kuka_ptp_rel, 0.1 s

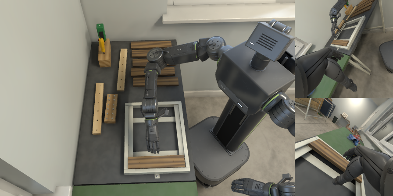R joints 59 42 -71 102 77 -43 -8, 517 -44 870, 4 22 -97, 49 85 21, 70, tips 12 -2 105, 18 81 106, 3 81 106, -10 81 102, -24 82 89. L joints 115 108 -112 128 109 -67 -43, 331 342 956, 0 -1 -100, -50 87 -1, 81, tips 13 10 103, 18 -89 104, 3 -90 105, -11 -90 102, -24 -88 86. Torso joints 686. Base. Camera 792 322 1993, -28 -46 -84, -85 53 0

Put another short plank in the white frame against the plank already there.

R: PTP_REL {A1 -1.10, A2 4.03, A3 0.60, A4 2.83, A5 1.65, A6 0.11, A7 -1.28}
R: GRIP(70.9)
